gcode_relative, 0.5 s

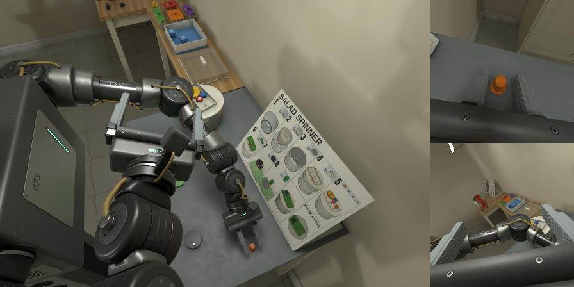R 388 -54 519, 27 96 -7, 91 -28 -31, 110. L 543 -210 30, 8 -81 -57, -99 -10 0, 36. Camera 395 -358 818, 16 56 -81, 96 -29 -2

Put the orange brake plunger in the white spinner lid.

T2 G91 G1 X0.0 Y0.1 Z-0.5 A0.0 B0.1 C-0.1 S0.0
